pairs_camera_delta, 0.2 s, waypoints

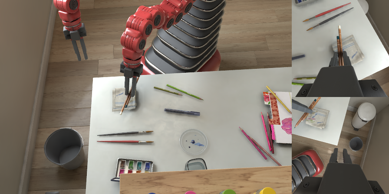R -261 -166 1242, 11 76 64, -98 20 -7, 16. L -65 -17 1234, -9 80 60, -94 -26 21, 15. Camera 1110, -5 -50 -86

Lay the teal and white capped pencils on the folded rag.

R: position x=+0 y=+0 z=+0 | L: position x=-25 y=-2 z=+8 rotation rx=-0.2 ry=+1.0 rz=+2.5 grip=-4
